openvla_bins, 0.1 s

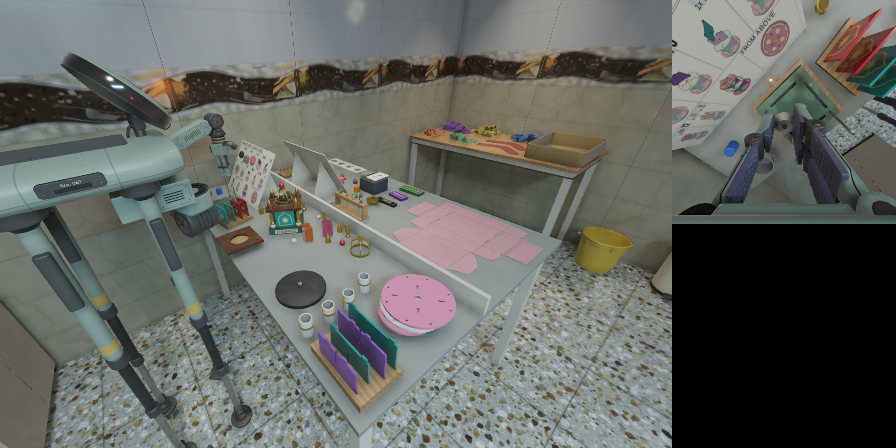R -552 -263 1412, 5 87 50, -12 50 -86, 22. Base. Camera 663, -4 -86 -51

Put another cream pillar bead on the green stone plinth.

120 126 140 129 129 128 29 128 128 128
